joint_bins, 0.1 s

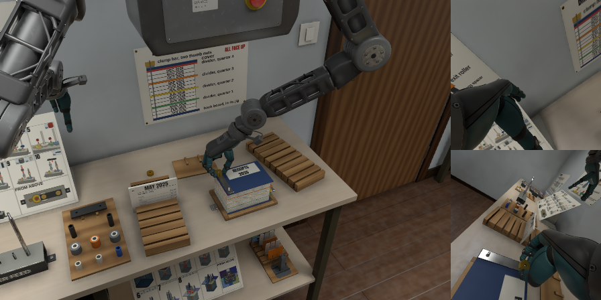R joints -15 41 -67 105 6 -26 -9, 85 -50 111, 1 0 -100, 23 97 0, 16, tips 15 32 123, 25 62 125, 6 63 124, -10 43 56. L joints -54 35 13 134 18 -45 22, 283 347 295, 0 0 -100, -100 0 0, 96, tips 15 12 123, 21 -106 124, 4 -106 125, -13 -107 122. Torso joints 680. Base. Camera -777 295 915, 73 -31 -61, -39 -92 0

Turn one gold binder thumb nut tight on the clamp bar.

121 125 135 128 121 128 133 2 129 129 128 128 128 128 128 128 128 128 128 128 128 128 128 128 128 128 128 255 128 128 128 128 128 128 128 128 128 128 128 128 128 128 128 128
